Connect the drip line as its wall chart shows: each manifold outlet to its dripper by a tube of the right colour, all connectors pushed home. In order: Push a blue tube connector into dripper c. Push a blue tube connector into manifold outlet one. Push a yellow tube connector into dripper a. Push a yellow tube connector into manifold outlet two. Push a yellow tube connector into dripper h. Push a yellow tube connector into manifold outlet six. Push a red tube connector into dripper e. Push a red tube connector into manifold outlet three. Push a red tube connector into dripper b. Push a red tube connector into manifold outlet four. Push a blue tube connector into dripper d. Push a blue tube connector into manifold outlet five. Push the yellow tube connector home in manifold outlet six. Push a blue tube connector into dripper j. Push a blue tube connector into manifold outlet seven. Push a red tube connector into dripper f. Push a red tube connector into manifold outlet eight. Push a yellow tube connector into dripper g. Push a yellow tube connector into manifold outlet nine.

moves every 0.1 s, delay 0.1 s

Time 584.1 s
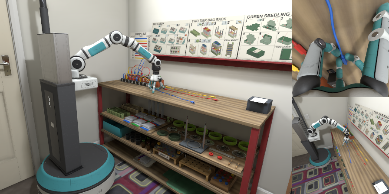C516 R523598659501600500414500551015t500488625i608465633m513513630r487511628l393466635e441487624

Rt500500502m492496497r506499499l506502504
Rt500490508i504499497m498503503r500505505l492497492
R500501499500500500500t500489509i507498493m498503503r499507506l490496490
Rt500489507i509497492m497504502r500507505
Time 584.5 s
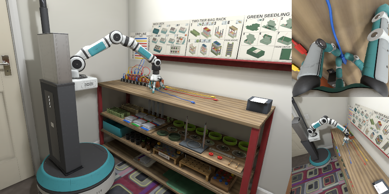C516 R523598659501600500414501551020t500483632i610465632m514513632r487511631l389464631e441487624

R500501499t500493504i505498495r501507504l497499497
Ri502499498m496503501r502506503l501500501
Rt500499501i499500501m496503501r503506502
Rm495502500r504505501
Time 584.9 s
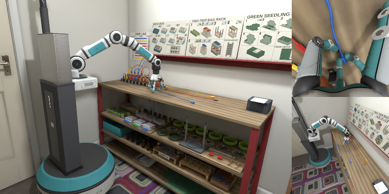C516 R523597659501600500414501551026t500477635i614463628m513515633r486515634l387463628e441486623

Rt500501500r505505501
Rt500502499r506505500
Rt500502499r506504500
Rt500503498m494501499r506504499
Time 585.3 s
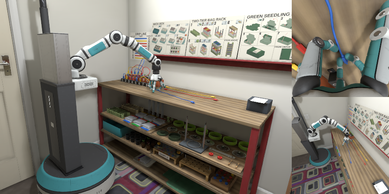C516 R524597659501600500414501551026t500478635i613463629m513516634r486516634l387463629e441486623

Rr507503499
Rt500503498m494500499
Rt500503498m493500498r508502499
Rt500503498m493499498
Rr509502498
Rm492499498
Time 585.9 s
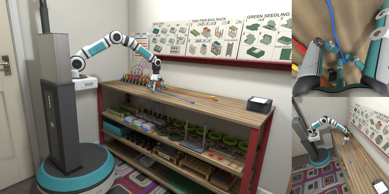C516 R523597659501600500414501551024t500482633i613463629m513516633r487516634l387463629e441487623

Rr509502498
Rt500501499r510501498
Rm491498497r510501497
hold
R499503499500500501500r511501496
R499503499501500502500
R500502498502500504500m490498496
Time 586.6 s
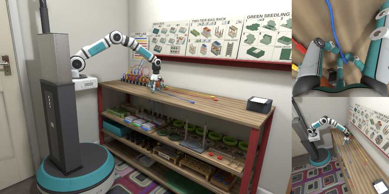C516 R523597659500600501414499551023t500482632i613463629m513516633r487516633l387463629e442487623

R500501498503500506500r512501496
R499500498505500509500
R499497497506500511500t500500499m489498496
R498492495506500510500t500499500m489497495r511500496
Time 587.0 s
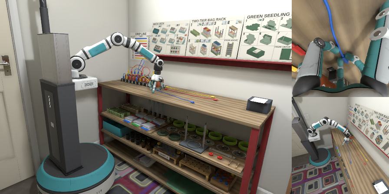C516 R523597659488599507415485551023t500482632i613463629m513516634r488516633l387463629e445491621

R495487493505500508500m488497494
R492483491503500506500r511499496
R489481490502500504500
R488480490502500503500t500500501m487497493r512499495
